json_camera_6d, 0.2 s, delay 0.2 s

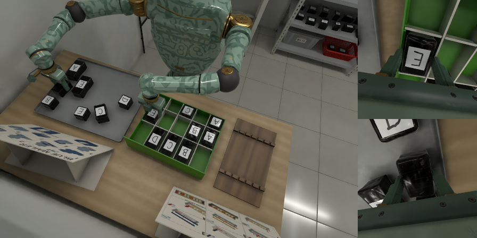R -598 -168 1031, -5 49 87, -91 -39 17, 57. L -122 -32 958, -4 49 87, 91 38 -17, 61. Base. Camera 880, 4 -49 -87
{"right": {"position": [-0.598, -0.168, 1.031], "rotation": [-0.421, 0.781, -0.461, -0.906, -0.389, 0.169], "gripper": 0.057}, "left": {"position": [-0.122, -0.032, 0.958], "rotation": [0.413, -0.787, 0.459, 0.910, 0.379, -0.168], "gripper": 0.061}, "base": [0.000, 0.000, 0.000]}

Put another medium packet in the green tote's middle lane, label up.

{"right": {"position": [-0.597, -0.169, 1.031], "rotation": [-0.421, 0.779, -0.466, -0.906, -0.388, 0.169], "gripper": 0.053}, "left": {"position": [-0.122, -0.032, 0.959], "rotation": [0.414, -0.786, 0.459, 0.909, 0.380, -0.170], "gripper": 0.061}, "base": [0.000, 0.000, 0.000]}
